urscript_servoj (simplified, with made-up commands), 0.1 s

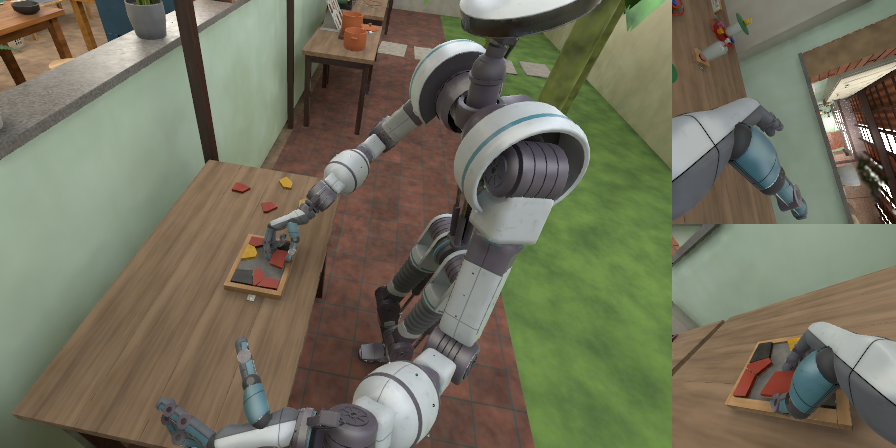R joints 14 46 -46 119 7 -33 104, 503 -52 46, 15 79 -59, 96 -26 -10, 27, tips 22 24 153, 22 88 155, 9 55 79. L joints 12 15 40 111 76 -62 57, 607 476 347, 59 -80 13, -80 -54 26, 119, tips 21 13 152, 30 -130 154, 6 -130 154. Torso joints 561. Base. Camera 474 748 949, -14 -72 -68, -99 11 9
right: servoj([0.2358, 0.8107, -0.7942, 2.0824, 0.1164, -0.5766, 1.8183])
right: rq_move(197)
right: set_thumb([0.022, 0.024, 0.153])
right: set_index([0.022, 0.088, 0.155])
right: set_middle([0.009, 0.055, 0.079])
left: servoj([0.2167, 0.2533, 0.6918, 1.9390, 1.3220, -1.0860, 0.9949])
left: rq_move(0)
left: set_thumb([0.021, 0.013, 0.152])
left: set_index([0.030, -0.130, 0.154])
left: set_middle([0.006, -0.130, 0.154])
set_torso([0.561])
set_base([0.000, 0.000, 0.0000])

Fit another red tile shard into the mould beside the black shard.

right: servoj([0.2295, 0.8067, -0.7926, 2.0749, 0.1108, -0.5688, 1.8169])
right: rq_move(230)
right: set_thumb([0.022, 0.032, 0.152])
right: set_index([0.023, 0.080, 0.153])
right: set_middle([0.009, 0.055, 0.080])
set_base([0.000, 0.000, 0.0001])
